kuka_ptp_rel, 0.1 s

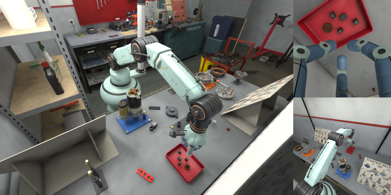R joints -1 51 54 0 69 -120, 657 14 113, 0 0 -100, -51 86 0, 22, tips 0 -19 147, 16 9 146, -17 9 146. Torso joints 308. Base. Camera 802 -302 658, -64 41 -65, 55 84 -1

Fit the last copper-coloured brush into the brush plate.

PTP_REL {A1 -0.13, A2 0.04, A3 -0.07, A4 -0.09, A5 0.03, A6 0.17}
GRIP(21.8)
SET_base({forward 0.1, left 1.6, turn_left 0.00})
